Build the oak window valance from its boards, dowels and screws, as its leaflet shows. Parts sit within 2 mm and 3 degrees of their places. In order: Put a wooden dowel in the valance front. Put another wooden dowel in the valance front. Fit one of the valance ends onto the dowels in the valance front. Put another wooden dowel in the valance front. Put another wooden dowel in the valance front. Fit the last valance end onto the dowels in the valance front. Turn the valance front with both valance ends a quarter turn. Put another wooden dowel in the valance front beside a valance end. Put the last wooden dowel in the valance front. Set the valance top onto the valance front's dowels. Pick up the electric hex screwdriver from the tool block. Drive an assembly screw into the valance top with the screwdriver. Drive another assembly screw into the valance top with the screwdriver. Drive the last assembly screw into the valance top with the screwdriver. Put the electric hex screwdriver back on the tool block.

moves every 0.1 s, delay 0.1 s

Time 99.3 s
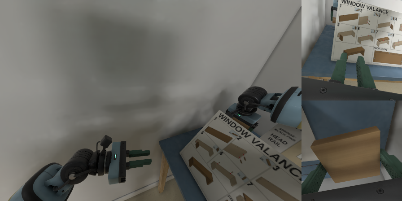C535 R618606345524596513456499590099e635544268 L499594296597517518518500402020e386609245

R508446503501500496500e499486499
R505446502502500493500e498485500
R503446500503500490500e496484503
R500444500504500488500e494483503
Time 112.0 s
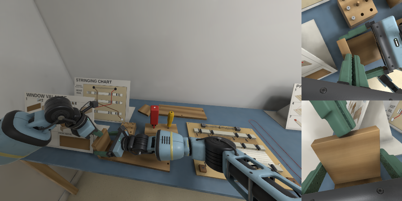C535 R436619329404522518519500598099e562592299 L439605329524593527571502429003e373577263

L500500500
hold
hold
hold
L500503500
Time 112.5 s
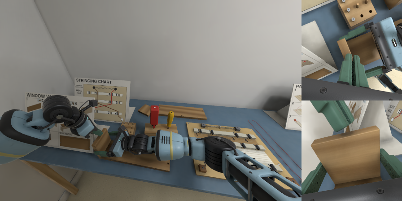C535 R436620329404522519519500598099e562592299 L439604330524593527571502429003e373576263

L501504500
hold
hold
hold
R500501500500500499511 L500501499500500500517
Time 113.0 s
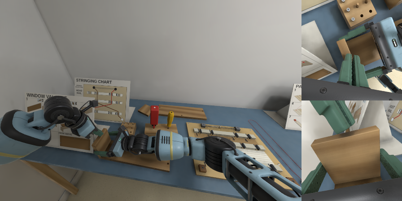C535 R436620329404522519519500598099e562592299 L439604330524593527571502429003e373577263

hold
hold
hold
R505498499
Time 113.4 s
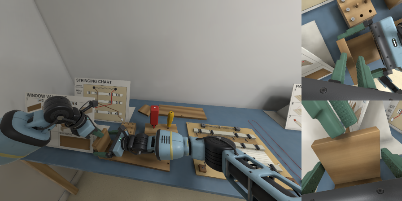C535 R436620329404523519519500598110e562592299 L439604329524593527571503429020e373577263

R515490497500500501500
R525481496 L500501500
R533472495498502499500
R538467496497504497500e539500494
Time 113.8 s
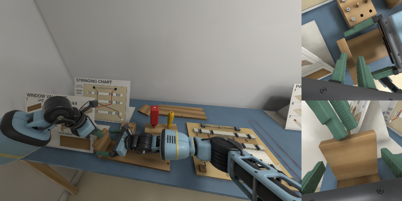C535 R444613328404522519520500598110e573593298 L439605329524593527571502429020e373577263

R539467496496506496500e537497494
R538466496496506496500
R538466496496506496500
R539466497495507496500
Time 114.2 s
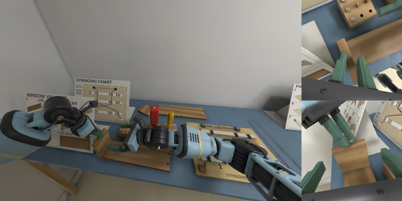C535 R459600326407528525527504596110e585592296 L439605329524593527571502429020e373577263

R540466497495507495500e530479498
R539466497496507495500e530474500 L500495500499500500500
R539466497496507496500e529472499 L500485501498500500500
R539467497495507496500e529471496 L506482508498499501500
